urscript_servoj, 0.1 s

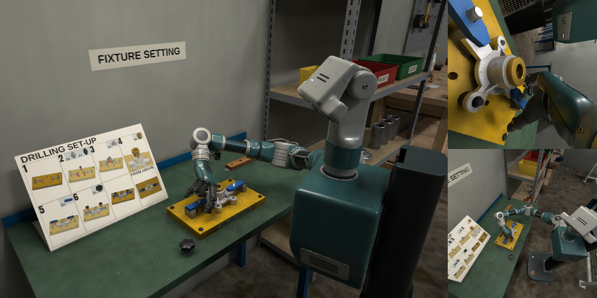R joints 65 40 -57 87 118 -97 -128, 497 -65 64, 17 55 -82, -96 27 -2, 96, tips 15 -12 123, 24 106 124, 7 106 125, -10 40 65, -21 39 59. Torso joints 619. Base. Camera -58 656 678, 48 -77 -42, -85 -53 0
servoj([1.1353, 0.6899, -1.0007, 1.5146, 2.0671, -1.6998, -2.2359])
rq_move(0)
set_thumb([0.015, -0.012, 0.123])
set_index([0.024, 0.106, 0.124])
set_middle([0.007, 0.106, 0.125])
set_ring([-0.010, 0.040, 0.065])
set_little([-0.021, 0.039, 0.059])
set_torso([0.619])
set_base([0.000, 0.000, 0.0000])

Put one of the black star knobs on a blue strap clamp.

servoj([1.1419, 0.6891, -0.9972, 1.5157, 2.0715, -1.7045, -2.2282])
set_index([0.023, 0.105, 0.124])
set_little([-0.021, 0.039, 0.060])
